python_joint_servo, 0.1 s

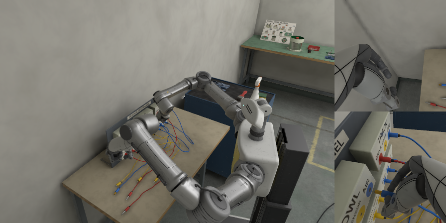R joints 95 65 -84 100 -105 98 1, 647 -287 198, 60 6 -80, -36 -87 -34, 2, tips 17 37 122, 19 62 124, 7 49 68, -11 46 60. L joints 115 87 -80 87 -84 83 -134, 602 349 462, 5 -17 -98, -96 -29 0, 10, tips 17 -32 122, 18 -70 124, 7 -47 80, -11 -43 71. Torso joints 653. Base. Camera 245 1027 1171, 20 -81 -54, -97 -24 1
right.servo_j([1.655, 1.132, -1.473, 1.744, -1.833, 1.713, 0.012])
right.gripper.move(0.002)
right.move_thumb(0.017, 0.037, 0.122)
right.move_index(0.019, 0.062, 0.124)
right.move_middle(0.007, 0.049, 0.068)
right.move_ring(-0.011, 0.046, 0.060)
left.servo_j([2.010, 1.522, -1.402, 1.520, -1.464, 1.450, -2.338])
left.gripper.move(0.010)
left.move_thumb(0.017, -0.032, 0.122)
left.move_index(0.018, -0.070, 0.124)
left.move_middle(0.007, -0.047, 0.080)
left.move_ring(-0.011, -0.043, 0.071)
torso.move(0.653)
base.move(0.000, 0.000, 0.000)

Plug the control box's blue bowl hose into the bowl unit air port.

right.servo_j([1.654, 1.134, -1.472, 1.738, -1.830, 1.709, -0.002])
right.gripper.move(0.000)
right.move_thumb(0.017, 0.043, 0.120)
right.move_index(0.020, 0.056, 0.121)
left.move_thumb(0.016, -0.032, 0.122)
left.move_index(0.018, -0.069, 0.124)
left.move_middle(0.007, -0.047, 0.081)
left.move_ring(-0.011, -0.044, 0.072)
